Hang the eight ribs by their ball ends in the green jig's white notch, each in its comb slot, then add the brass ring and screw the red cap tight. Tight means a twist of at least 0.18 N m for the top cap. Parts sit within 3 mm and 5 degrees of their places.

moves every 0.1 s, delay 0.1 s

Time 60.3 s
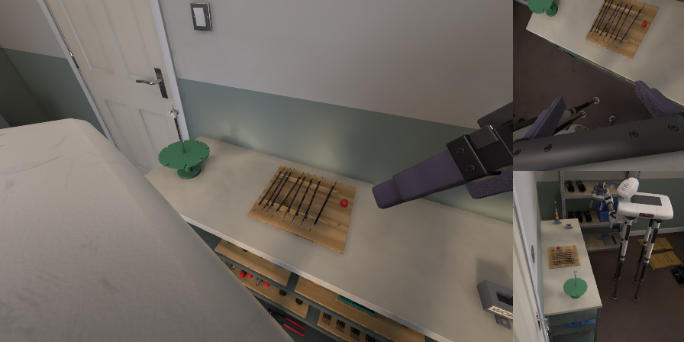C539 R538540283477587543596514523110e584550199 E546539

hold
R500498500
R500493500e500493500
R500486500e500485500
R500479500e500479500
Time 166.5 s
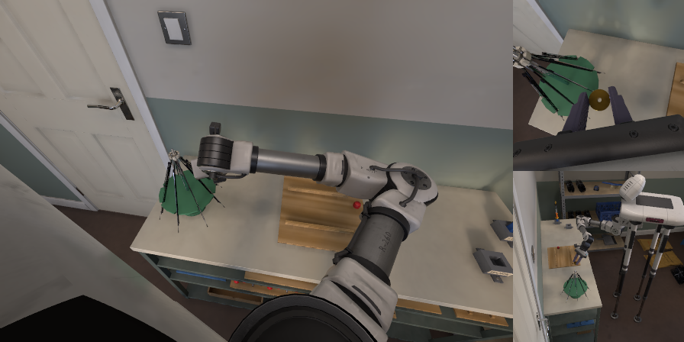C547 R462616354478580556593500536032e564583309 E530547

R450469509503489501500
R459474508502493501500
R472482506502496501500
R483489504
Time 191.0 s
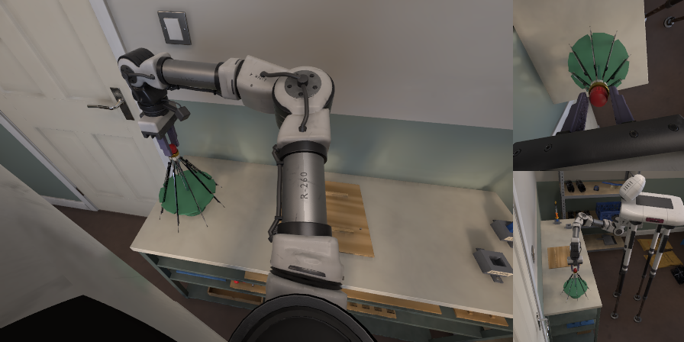C547 R433606363500600499483499401034e515547324 E530547

R500500500499445500500
R500500500499443500500
R500500500500443500500
R500500500500443501500
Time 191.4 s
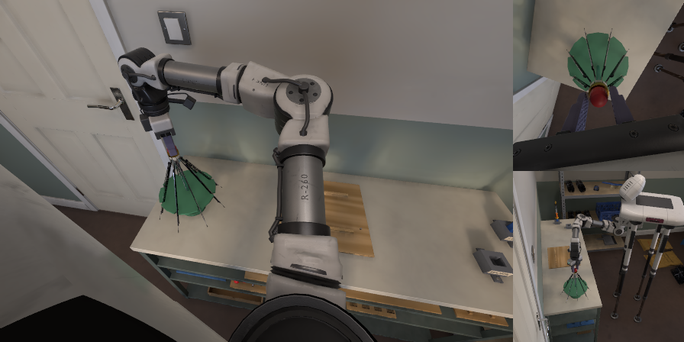C547 R433606363500600499553499415034e516551326 E530547

R500500500500443501500
R500500500500443500500
R499500500500443500500e500512503
R500500500500443500500
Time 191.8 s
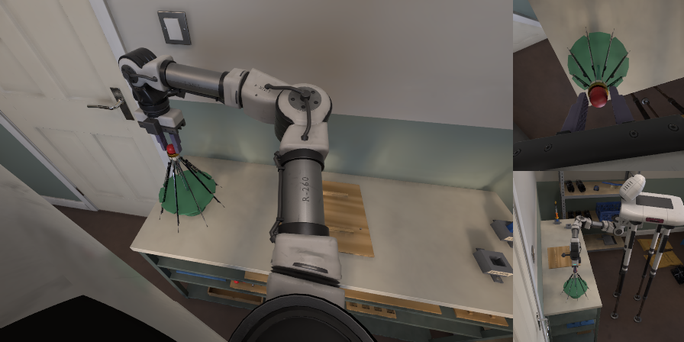C547 R433606363500600499598500482034e516555327 E530547

R500500500500443500500
R500500500500443500500
R499500500500442501500
R500500500500442501500
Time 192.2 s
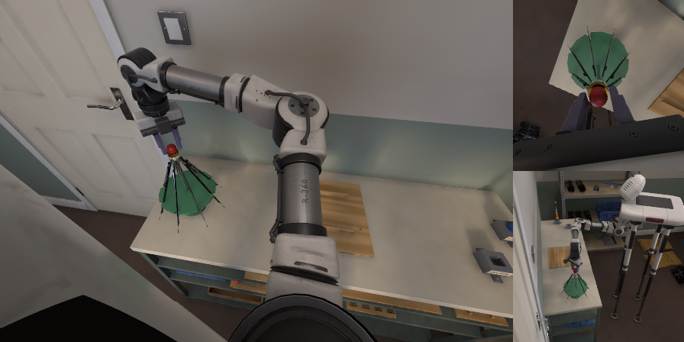C547 R433606363500600499579500561034e516559328 E530547

R501501500500443500500
R500500500500443500500
R499500500500443500500
R500500500500443500500
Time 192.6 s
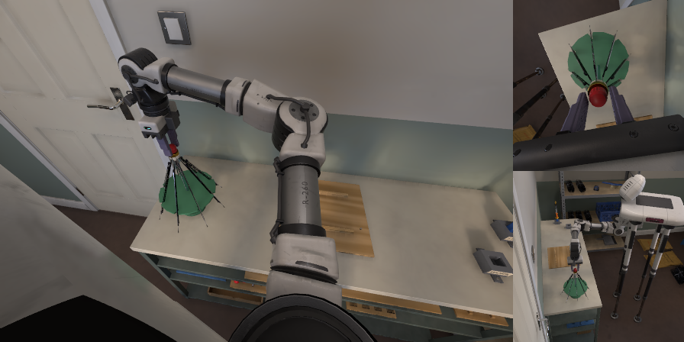C547 R433606363500600499507501600034e516562329 E530547

R500500500500443500500
R500500500500443500500e498509502
R500500499500443500500
R500500500499443500500
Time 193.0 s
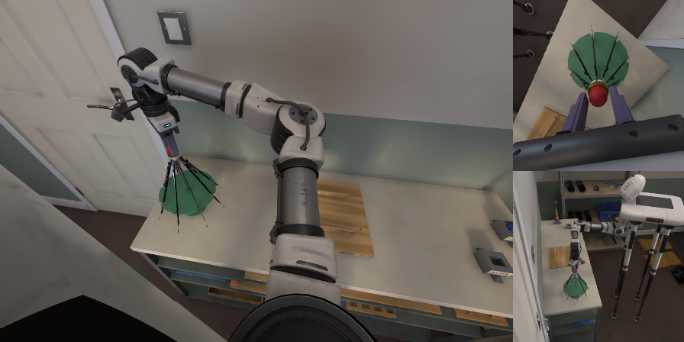C547 R433606363500600500430500572034e516565329 E530547

R500500500499443500500e499492499
R500500500500443500500
R500499500500443500500
R500500500500442501500
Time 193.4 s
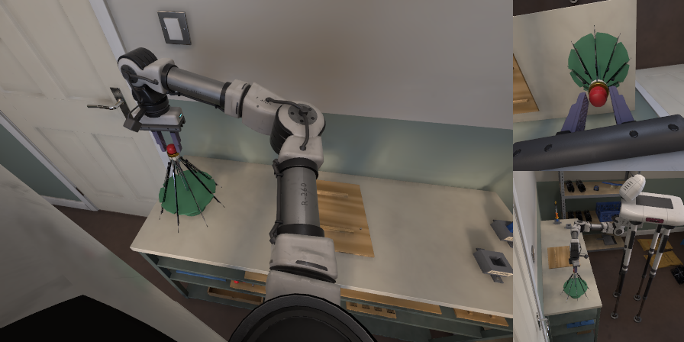C547 R433606363500600499400500496034e516564329 E530547

R500501500500442501500
R500500500500447500500
R500500500500467500500
R500500500500487500500
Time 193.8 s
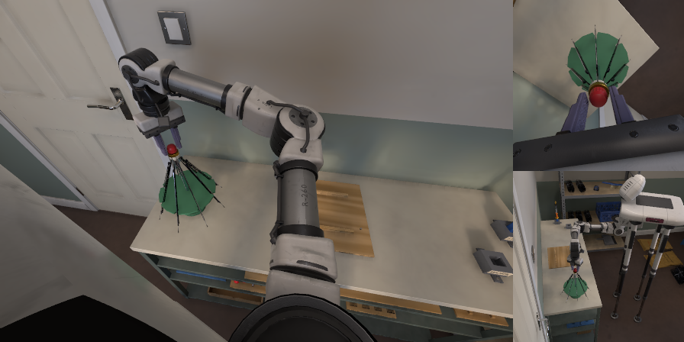C547 R433606363500600499435499424034e516566329 E530547

hold
hold
R500500500500501500466
hold
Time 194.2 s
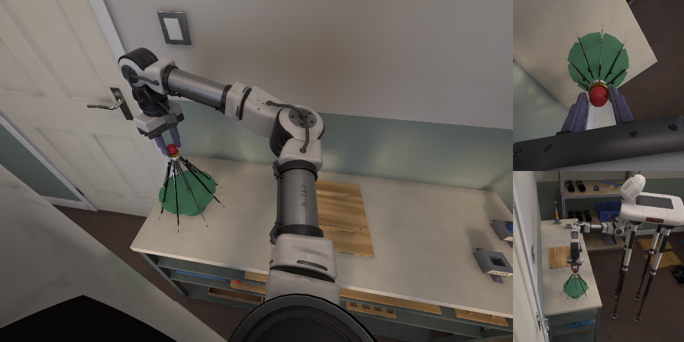C547 R433606363500600499444499417034e516566329 E530547

hold
hold
hold
hold
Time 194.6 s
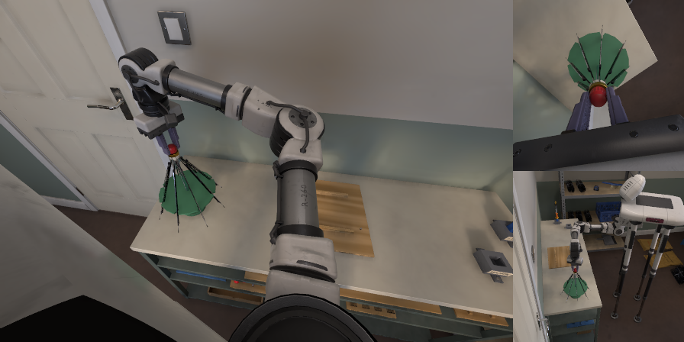C547 R433606363500600499443499418025e516566329 E530547

R500500500500504500500
R499500500500523499500
R499500500500544499500
R499500500500554499500
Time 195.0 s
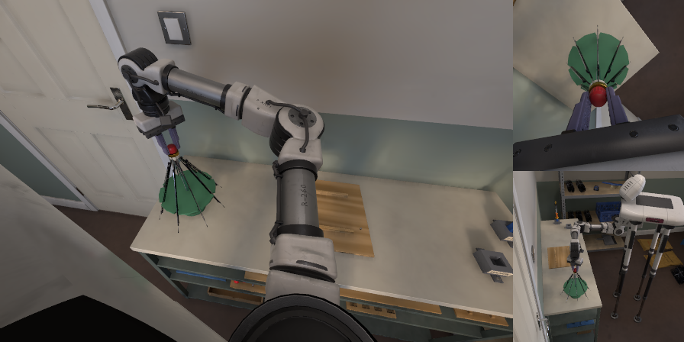C547 R433606363500600499426499432025e516566329 E530547

R499500500501557500500
R499500500501557499500
R499500500500557499500
R499500500500557500500
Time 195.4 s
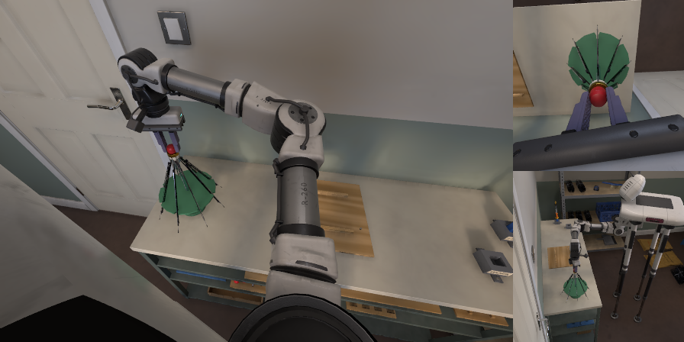C547 R433606363500600499400500509025e516563329 E530547

R499500500500557500500
R499500500500557499500
R499500500500557499500
R499500500500557499500
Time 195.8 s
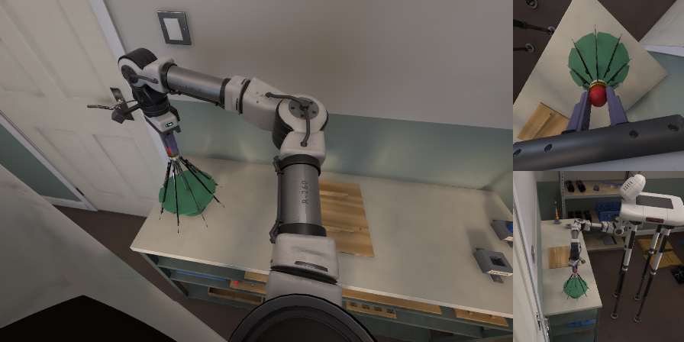C547 R433606363500600499440501580025e516560328 E530547

R499500500500557500500
R499500500501557500500
R499500500501557500500
R499500500501557500500
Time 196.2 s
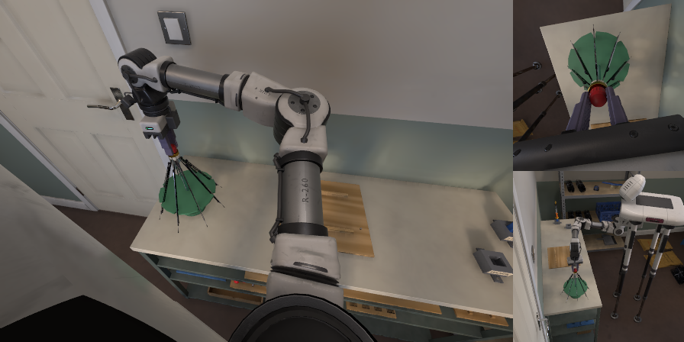C547 R433606363500600499519501598025e516557327 E530547

R499500500501557499500
R499500500500557499500
R499500500500557500500
R499500500501558500500e499493498
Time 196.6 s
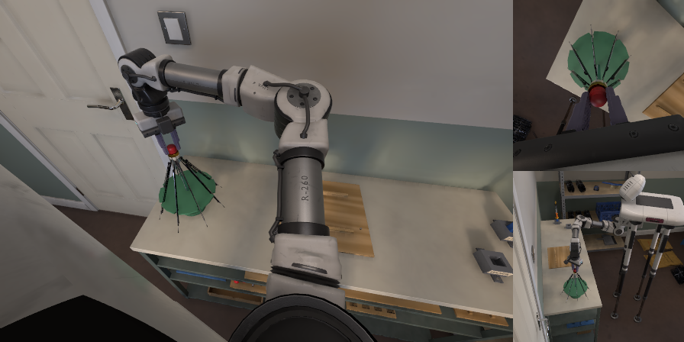C547 R433606363500600499585501552025e516553326 E530547

R499500500501558499500
R500500500500557499500
R499500500500557499500e498499500
R500500500500557499500
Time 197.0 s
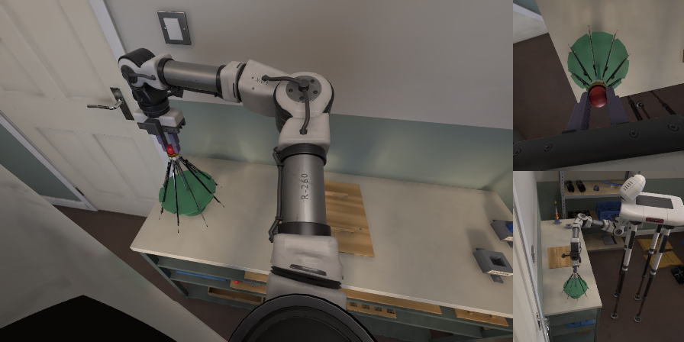C547 R433606363500600499596500471025e516549325 E530547

R500500500500557499500
R500500500500557499500e499502501
R499500500500557499500
R500500500500557500500e498498500
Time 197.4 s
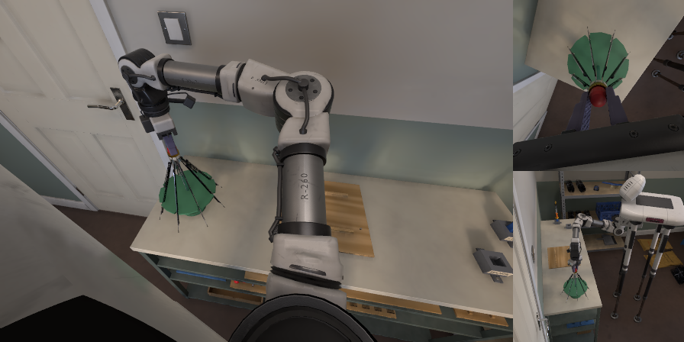C547 R433606363500600499542499409025e516549325 E530547

R500500500500553500510
R500500500500534500509
R500500500500513500500
hold
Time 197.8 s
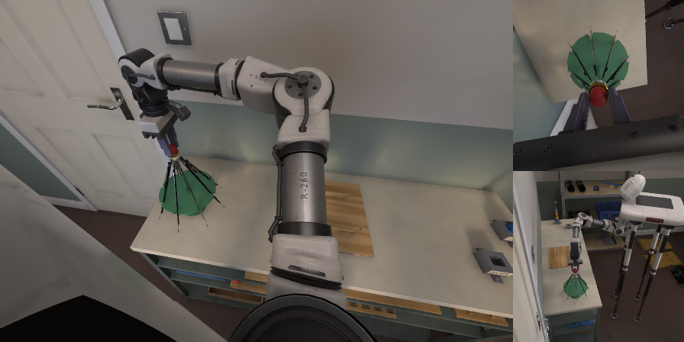C547 R433606363500600499482499402035e515547324 E530547

R500500501500496500500
R500500500500477500500
R500500500500456500500
R500500500500445500500
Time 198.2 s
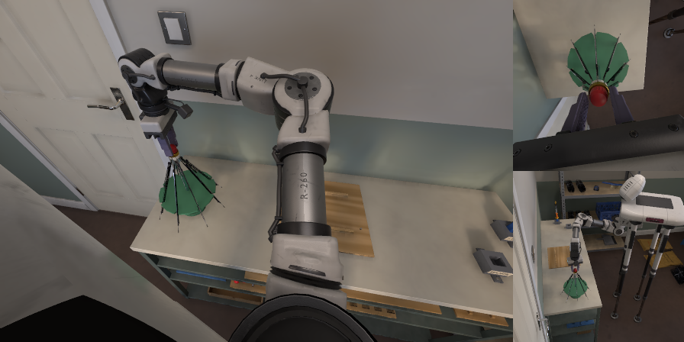C547 R433606363500600499504499400034e515548325 E530547

R500500500500443500500
R500500500500443500500
R500500500500443500500
R500500500500443500500
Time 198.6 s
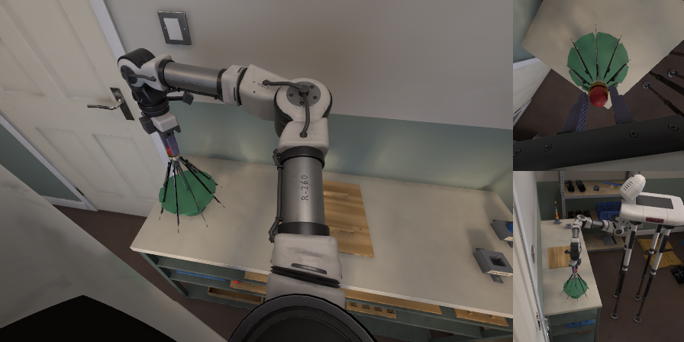C547 R433606363500600499577499436034e516552326 E530547

R500501500500443500500
R500500500500443500500
R500500500499443500500
R500500500499443500500
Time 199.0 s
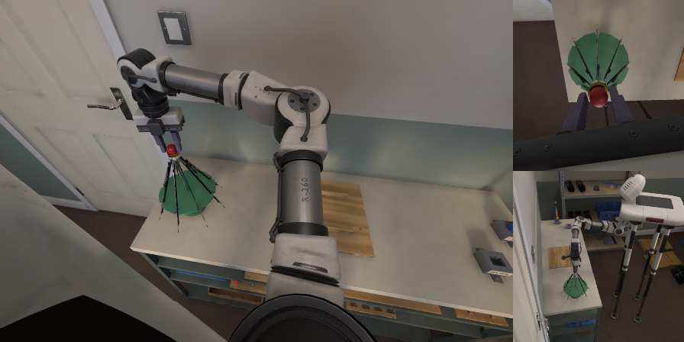C547 R433606363500600500599500514034e516556327 E530547

R499500500500443501500
R500500500500442501500e500511503
R500500500500442500500
R500500500500443500500
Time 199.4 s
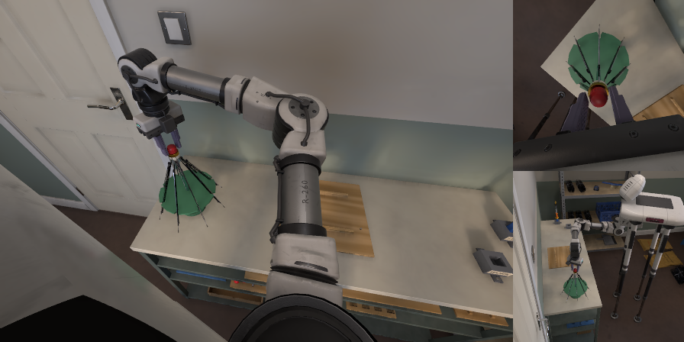C547 R433606363500600499555501583034e516560328 E530547

R500500500500443500500
R500500500499443500500
R500501500499443500500
R500500500500443500500
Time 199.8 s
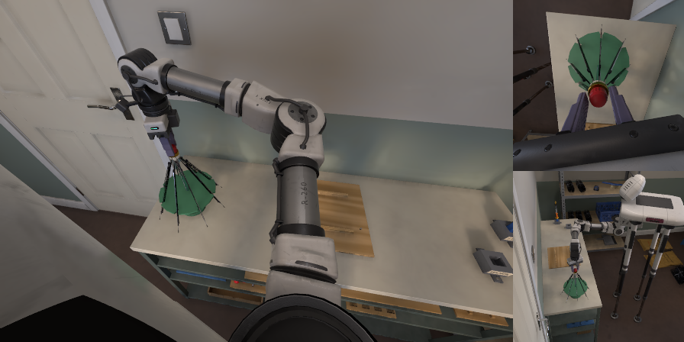C547 R433606363500600499475501597034e516563329 E530547

R499500500500443500500
R499500500500443500500
R500500500499443501500
R501500500499443500500
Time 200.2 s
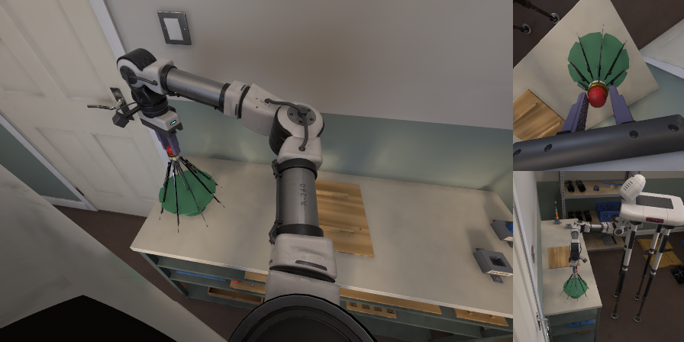C547 R433606363500600499411500546034e515564329 E530547

R501500500500443500500e501495499
R499500499500443500500
R500500500500443500500
R500500500499443500500
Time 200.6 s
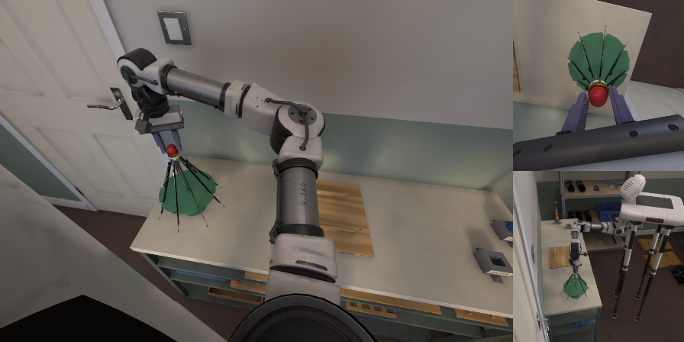C547 R433606363500600499406500465034e516564329 E530547

R500500500500447500500
R500500500500466500500
R500500500500487500500
hold
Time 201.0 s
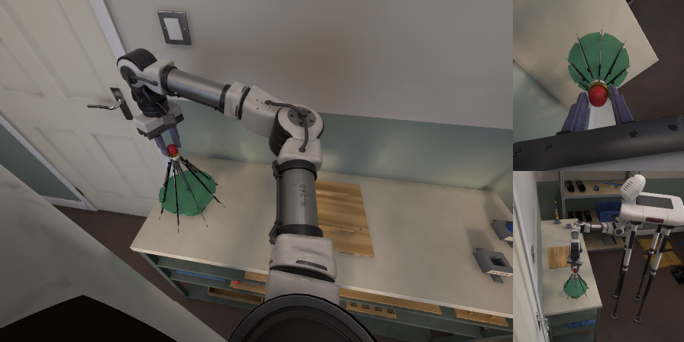C547 R433606363500600499444500417034e515566329 E530547

hold
R500500500500500500466
hold
hold
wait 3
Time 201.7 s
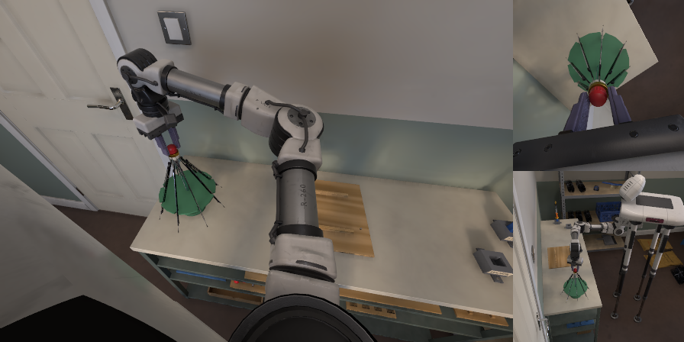C547 R433606363500600499444500417030e515566329 E530547

R500500499500504500500
R500500499500524500500
R500500499500544500500
R500500499500555500500
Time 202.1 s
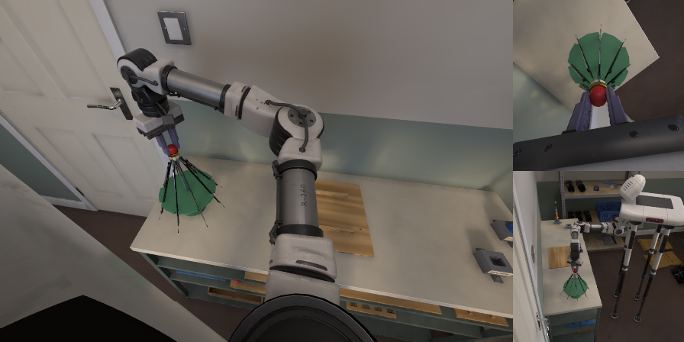C547 R433606363500600499433500426024e515565329 E530547

R500500499500557500500
R500500499500558500500
R500500499500558500500
R499500499500558500500
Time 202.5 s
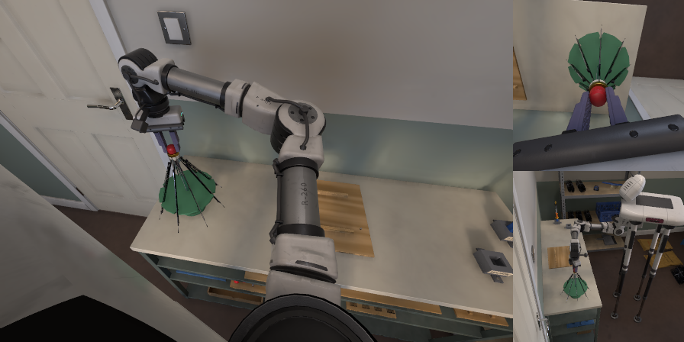C547 R433606363500600499400500498024e516563329 E530547

R499500499500557500500
R499500499500557500500
R499500499500558499500
R499500499500558499500
